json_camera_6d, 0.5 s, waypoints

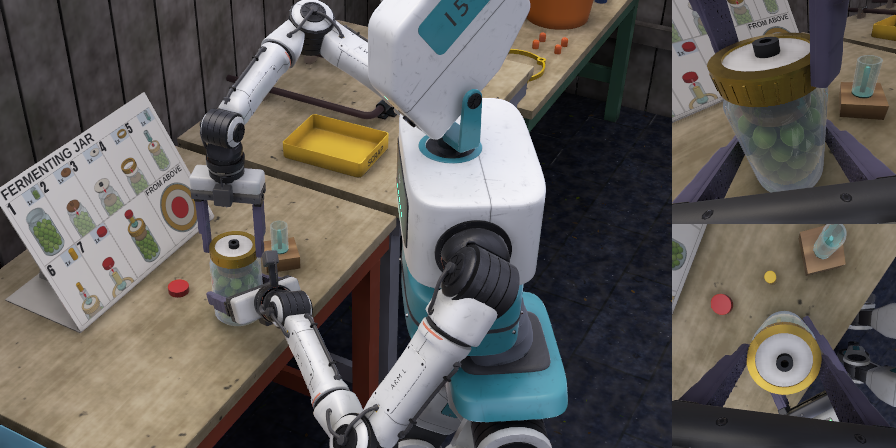R -194 43 1938, 2 81 59, 99 9 -14, 90. L -193 127 2001, -44 -8 89, 86 -31 40, 97. Base. Camera 2129, -1 -81 -59
{"right": {"position": [-0.194, 0.043, 1.938], "rotation": [0.167, -0.579, 0.798, 0.986, 0.085, -0.145], "gripper": 0.090}, "left": {"position": [-0.193, 0.127, 2.001], "rotation": [-0.243, -0.948, -0.205, 0.864, -0.307, 0.400], "gripper": 0.097}, "base": [0.000, 0.000, 0.000]}

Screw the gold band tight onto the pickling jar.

{"right": {"position": [-0.194, 0.043, 1.939], "rotation": [0.105, -0.584, 0.805, 0.994, 0.049, -0.094], "gripper": 0.103}, "left": {"position": [-0.192, 0.127, 2.001], "rotation": [-0.243, -0.949, -0.200, 0.865, -0.305, 0.399], "gripper": 0.088}, "base": [0.000, 0.000, 0.000]}
